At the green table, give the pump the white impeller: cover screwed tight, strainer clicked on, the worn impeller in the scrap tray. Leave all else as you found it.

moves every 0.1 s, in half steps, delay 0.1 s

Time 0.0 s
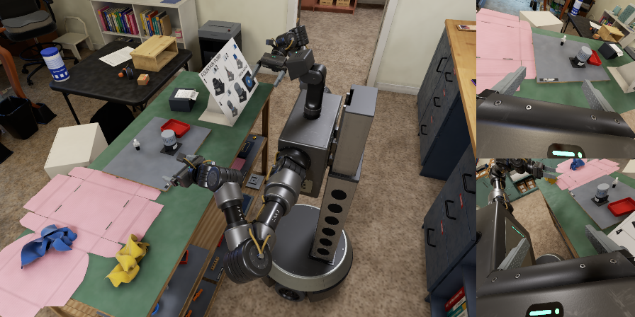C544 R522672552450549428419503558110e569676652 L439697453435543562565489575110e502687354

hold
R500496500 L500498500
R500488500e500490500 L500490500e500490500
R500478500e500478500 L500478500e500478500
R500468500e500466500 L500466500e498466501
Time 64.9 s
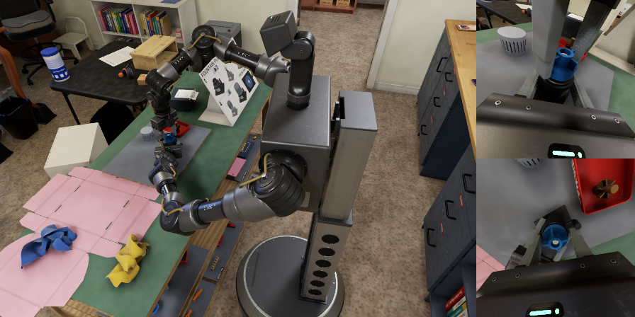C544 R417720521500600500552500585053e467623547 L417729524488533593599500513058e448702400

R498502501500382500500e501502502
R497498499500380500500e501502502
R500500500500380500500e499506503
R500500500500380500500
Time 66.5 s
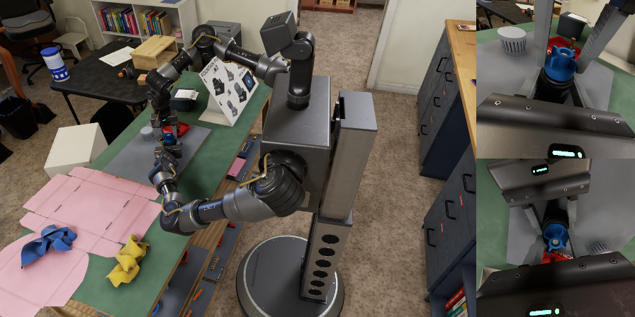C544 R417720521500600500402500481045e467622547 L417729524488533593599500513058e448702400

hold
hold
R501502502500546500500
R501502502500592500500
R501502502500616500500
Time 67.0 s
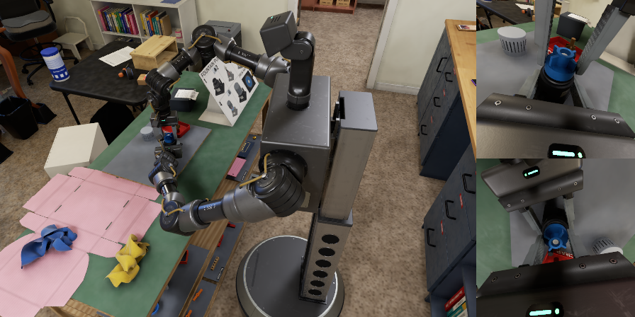C544 R417720521500600500400500501045e467623547 L417729524488533593599500513058e448702400

R501502502500618500500
R501502502500618500500
R501502502500618500500
R501502502500618500500e501512506
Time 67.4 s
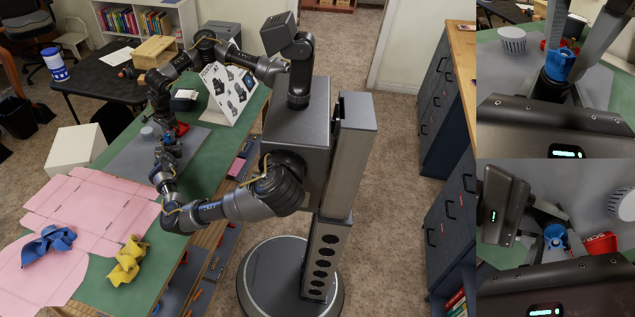C544 R417720521500600500432500573045e467628550 L417729524488533593599500513058e448702400

R501502502500618500500
R501502502502616499500e499500498
R501502502501618497500e498500496
R501502502500618500500e498496496
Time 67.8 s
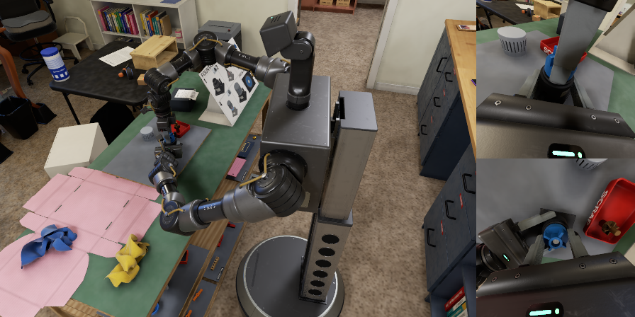C544 R417720521499600500506500600045e467631551 L417729524488533593599500513058e448702400

R502502504500618500500e500498500
R499502503500618500500e498496496
R499502503499618498500
R501502502499618498500e498500496
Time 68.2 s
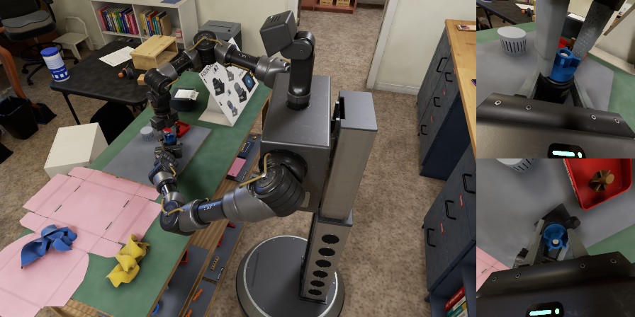C544 R417720521500600500577500563045e467630551 L417729524488533593599500513058e448702400

R501502502500618500500
R501502502502616499500e497498495
R501502502500618500500e500500500
R501502502500618500500e498496496
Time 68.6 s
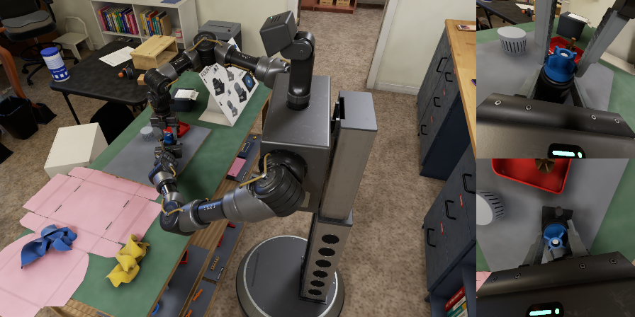C544 R417720521500600500599500487045e467631551 L417729524488533593599500513058e448702400

R501502502499618498500
R501502502500616500500e499498498
R501502502500614500500
R501502502499596498500e498496496
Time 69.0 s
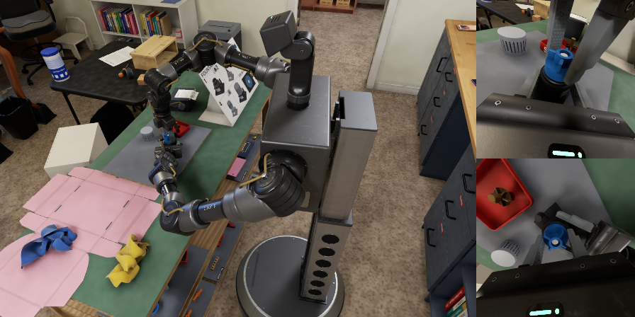C544 R417720521500600500558500419045e467631551 L417729524488533594599500513058e448702400

R501502502499576498500e497496495
R498502501500546500500
hold
hold
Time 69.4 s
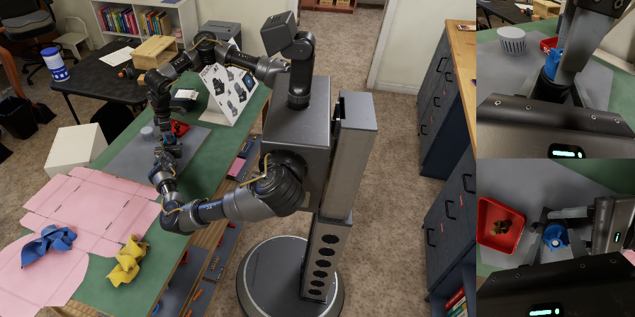C544 R417720521500600500519500402046e467630550 L417729524488533594599500512058e448702401

hold
R498502501500504500510
R498502501500504500509
hold
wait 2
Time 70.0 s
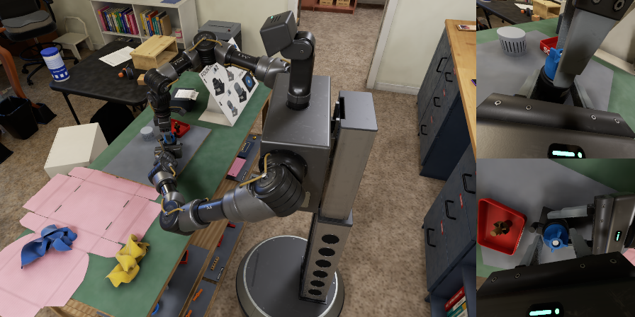C544 R417721521500600500518500402054e467631550 L417729524488533594599500512058e448702400

R500500500500500500500
R500482500
R500452500e508462498
R500444500500476500500e510446493
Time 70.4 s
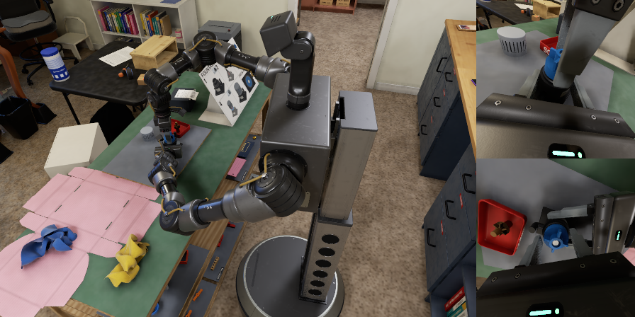C544 R417720521500600500517500402054e467630551 L417729524488533594599500512058e448702400

R500466500500430500500
R498490501500396500500
R498500501500382500500
R498500501500380500500e502472486
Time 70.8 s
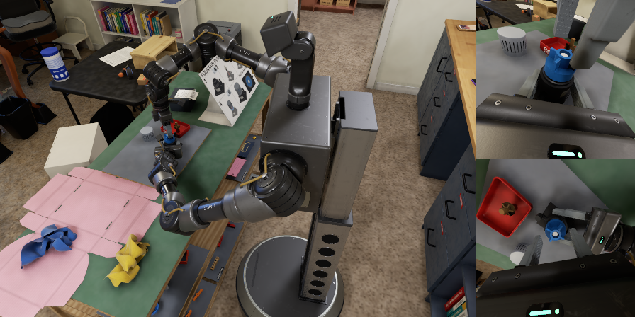C544 R417712521500600500554500416054e468622549 L417729524488533594599500513058e448702400

R500500500500380500500
R498500501500380500500e500492496
R498502501500382500500
R498502501500380500500e500508504
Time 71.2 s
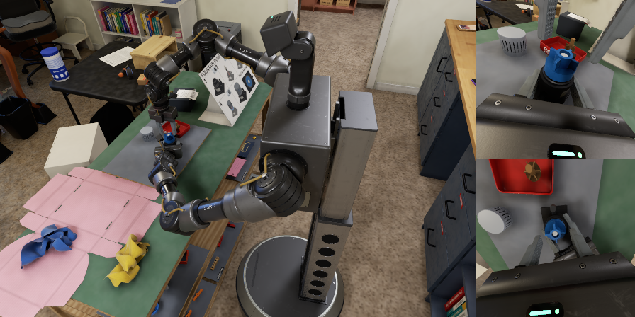C544 R417712521500600500599500484054e468618547 L417729524488533594599500513058e448702401

R500500500501380502500
R500500500500380500500e502502504
R498500501500380500500e501502502
R491498504503404505507
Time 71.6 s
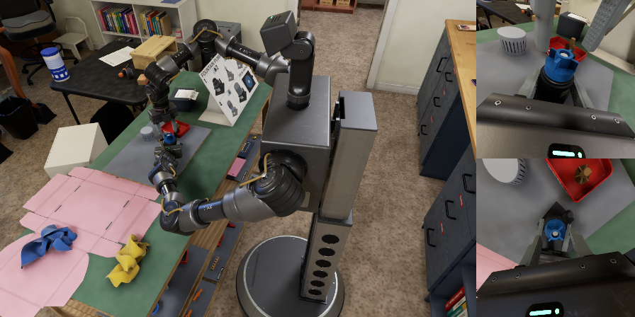C544 R417712522500600500578500562054e468618547 L417729524488533594599500513058e448702400

R479492512508446516500
R463488524510476526514
R444490537511486533500
R432496543512488536508
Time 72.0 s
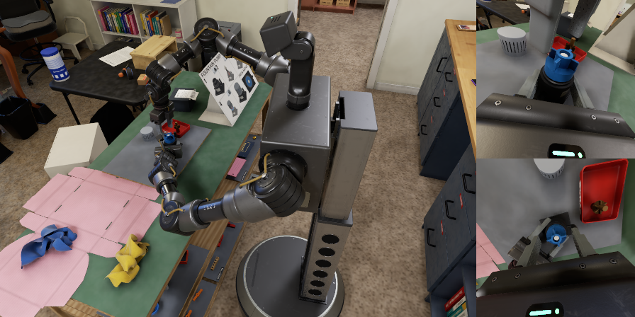C544 R413711524490599503542501591068e470617549 L417729524488533594599500513058e448702400

R426500545513488538500
R428506545513488538507e508534536
R428508545514486540500e510550544
R428514545512486541500
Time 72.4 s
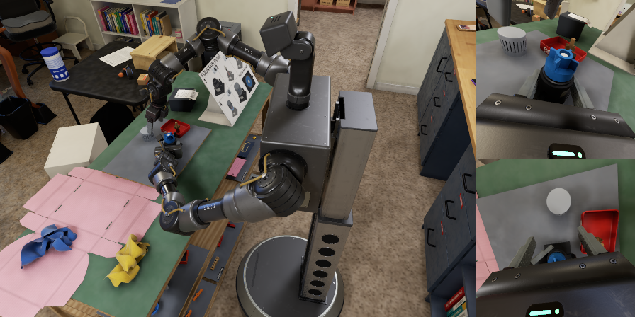C544 R399711532465593510533502594083e472619554 L417729524488533594599500513058e448702400

R430518544512488541500
R442524536512490536500e510556535
R460528523509490529500e511554533
R480522514505494520503e510542526
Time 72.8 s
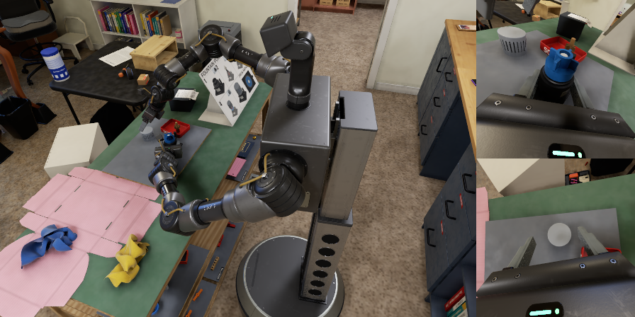C544 R386714541442580514524501597083e473630561 L417729524488533594599500513058e448702400

R492512506502498510500
hold
hold
hold
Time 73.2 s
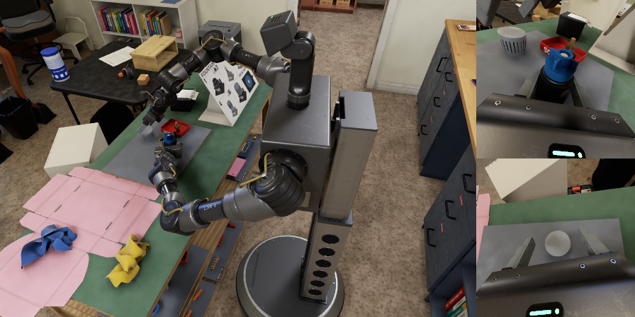C544 R383717542435574514521500598086e474635564 L417729524488533594599500513058e448702400

hold
hold
R500532500500500500488
R499560498500500500484
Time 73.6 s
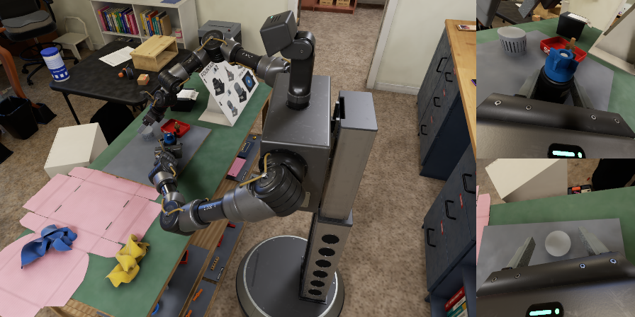C544 R383717542434574514521500598086e474635564 L417729524488533594599500513058e448702400

R500564500
R498540501
R500518500
hold
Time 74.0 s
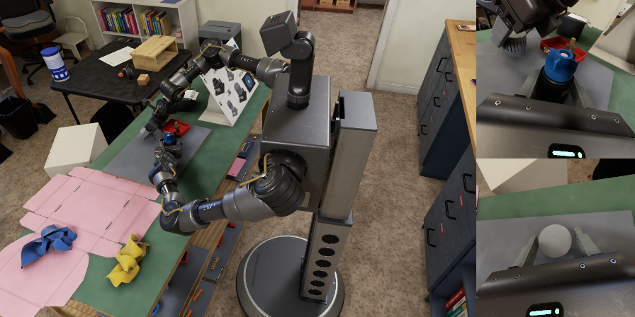C544 R383727542435574514521500598070e473642563 L417729524488533594599500513058e448702400

hold
R498500501500500500476
hold
hold
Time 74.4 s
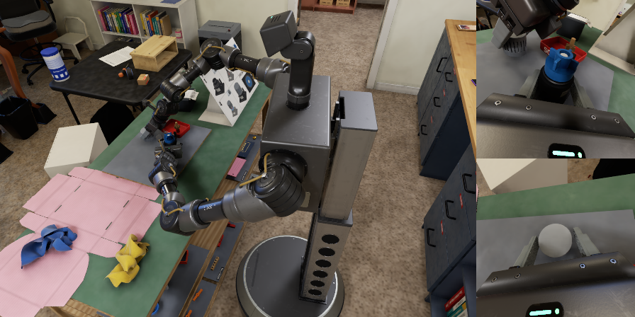C544 R383728542434574514521500598060e473642563 L417729524488533593599500513058e448702400

hold
hold
hold
R506470495500498500500
R517436490500496500500
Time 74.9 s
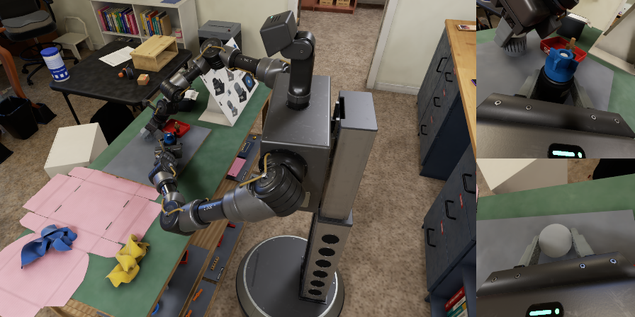C544 R383727542434574514521500598056e473642563 L417729524488533593599500513058e448702400

R536410477500494500500e525430519
R555412466500494500500e528424518
R569420454500494500500e529428515
R581432447499492498500e528440513
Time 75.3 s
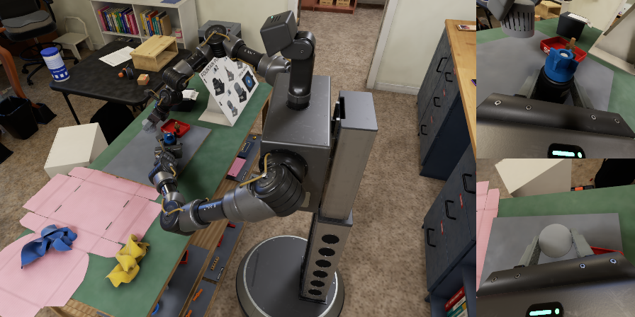C544 R392710537433573512517500599056e477631566 L417729524488533594599500513058e448702400

R592448442499492498500
R594466441501494497500
R576496451501496497500
R550518466499496498500
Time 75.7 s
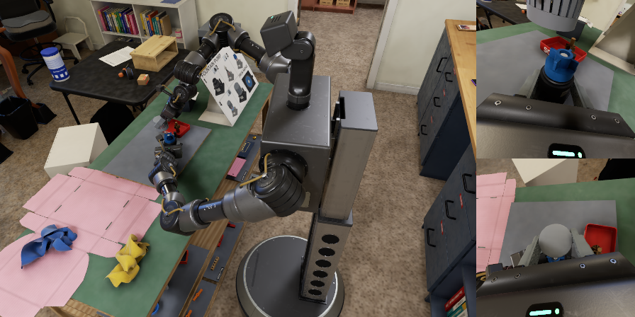C544 R410701525433574508512500599056e482620568 L417729524488533594599500513058e448702400

R526522481
R509510491500498500500
R501502497
hold
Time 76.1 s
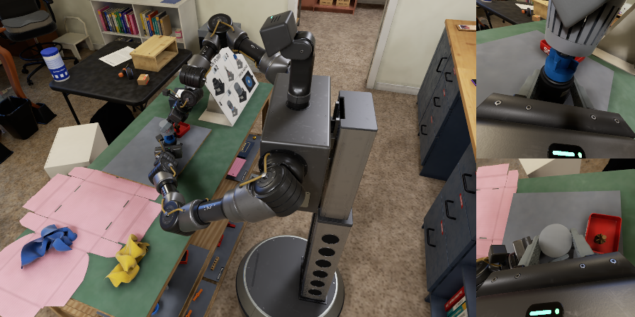C544 R414703522433574507511500599056e481621567 L417729524488533594599500513058e448702400

hold
R498524501
R498546501e488528499
R498558501
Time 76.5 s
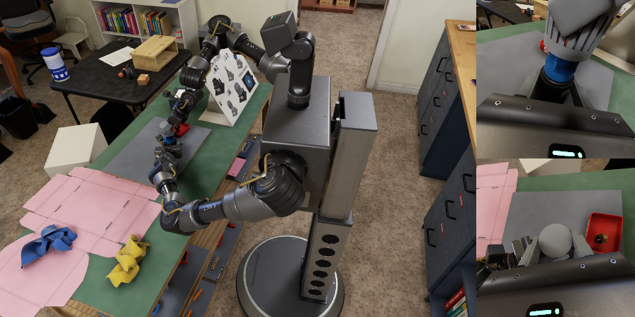C544 R414706522433574507511500599056e481622567 L417729524488533594599500513058e448702400

R498552501
R500544500
R501536502
R500530500
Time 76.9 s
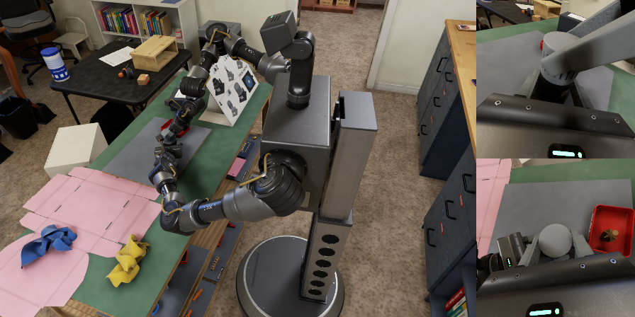C544 R414716522433574507511500599057e478629567 L417729524488533593599500513058e448702400

R501528502
R501530502
hold
hold
R501512502
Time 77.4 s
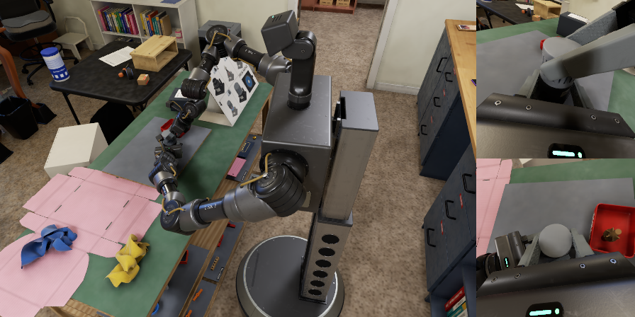C544 R414717521431572507511500599056e478632568 L417729524488533593599500513058e448702401

R501498502
R501494502
hold
R502494504
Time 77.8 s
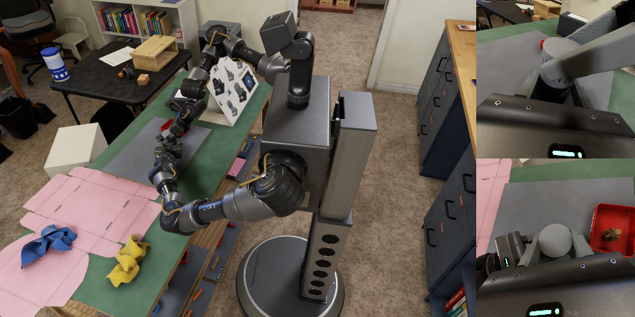C544 R414717521432573507510500599056e478631568 L417729524488533593599500513058e448702400

hold
hold
R501498502 L500504500
R501500502500500500518 L500500500500500500516
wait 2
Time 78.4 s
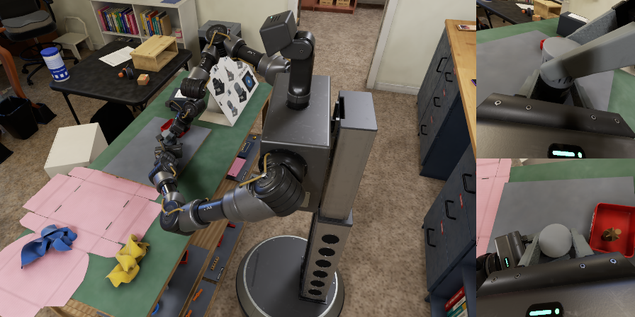C544 R414717522433574507510500599056e479631568 L417729524488533593599500513063e449702400

hold
R499498498500500500511 L500498496500500500511
R501482497 L502492481
R504460498e504466494 L505484464
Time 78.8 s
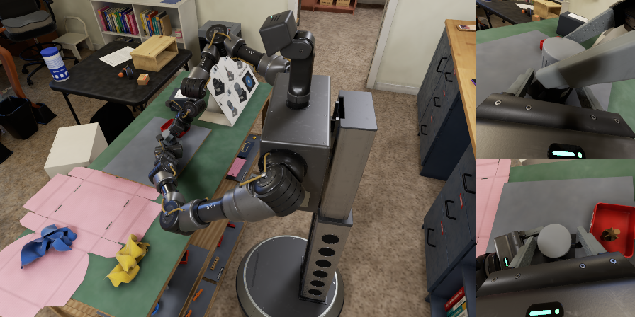C544 R414717522433574507510500599086e479631568 L417729524488533593599500513085e448702400

R512432497e513442494 L509472443
R522416496e520428495 L511462429
R531408495 L510452422
R533414496 L510446431
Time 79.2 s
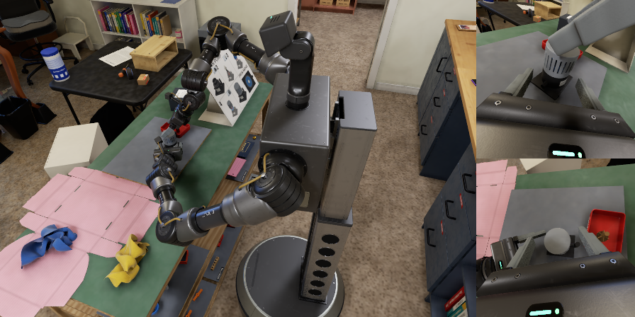C544 R416705522432573507510501599086e481621568 L418724514488533593599500513085e447703389

R530432499 L507452448
R521454501 L504462467
R509476500 L503478483
R503492501
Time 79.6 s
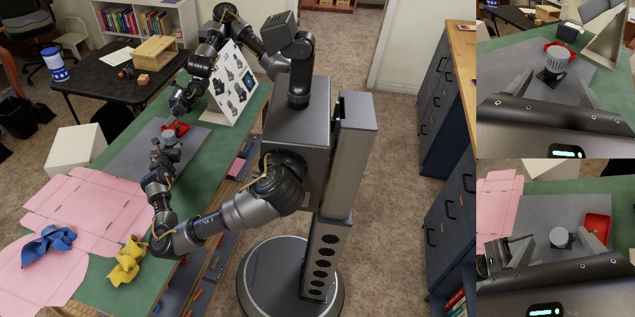C544 R422691521432573507510501599086e486610568 L420714502488533593599500513085e444700377

hold
R500500500
hold
hold
hold
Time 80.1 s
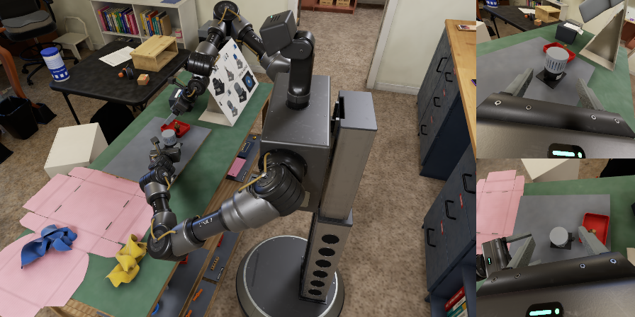C544 R423690521433574507510500599086e487609568 L420713502488533593599500513085e444700377

R501500497
hold
hold
R500498500
hold
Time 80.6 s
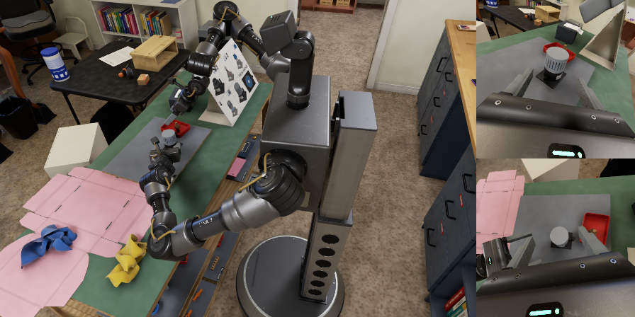C544 R423690521433574507510500599086e487609567 L420713502488533593599500513085e444700377

hold
hold
hold
hold
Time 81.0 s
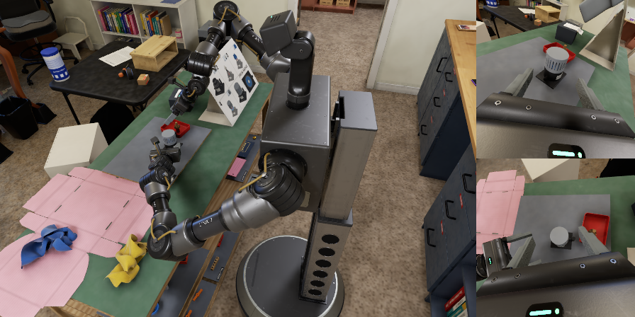C544 R423690521433574507510500599086e487609567 L420713502488533593599500513085e444700377

hold
hold
hold
hold
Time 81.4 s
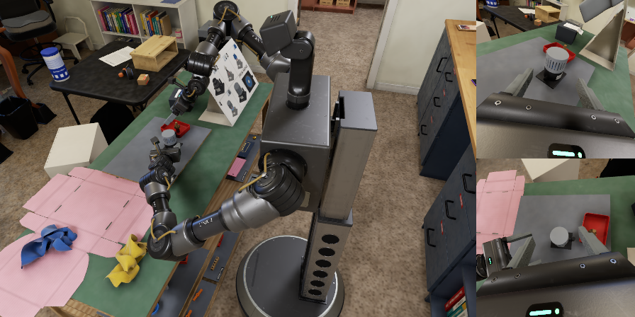C544 R423690521433574507510500599086e487609567 L420713502488533593599500513085e444700377

done
